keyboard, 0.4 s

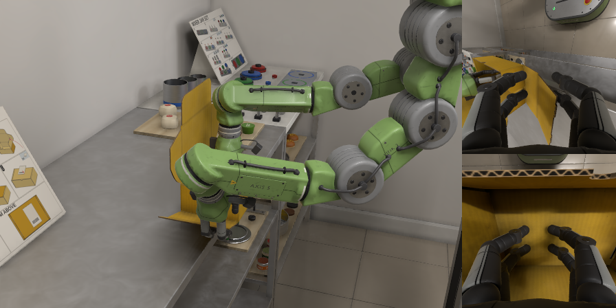R 11 703 1432, -1 100 0, -29 0 -96, 29, tips 19 -23 147, 18 22 146, -18 23 147, -18 -23 147. L 3 649 1147, 19 77 60, -24 63 -74, 40, tips 18 28 146, 18 -28 146, -18 -28 146, -18 29 147. Base. Camera 720, 1 39 92, 100 -3 0

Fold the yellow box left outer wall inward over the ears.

R> z6 L> d12 r54 w41 k3 j1 x1
